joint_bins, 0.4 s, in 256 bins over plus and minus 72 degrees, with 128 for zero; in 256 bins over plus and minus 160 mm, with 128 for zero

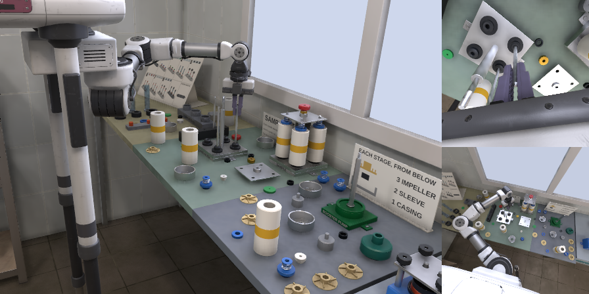R joints -64 103 86 101 77 91 93, 734 105 170, 0 0 -100, 76 -65 0, 7. Torso joints 664. Base. Camera -38 -1109 588, 47 80 -36, 87 -49 4

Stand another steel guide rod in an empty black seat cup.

128 128 128 128 128 128 128 53 128 128 128 128
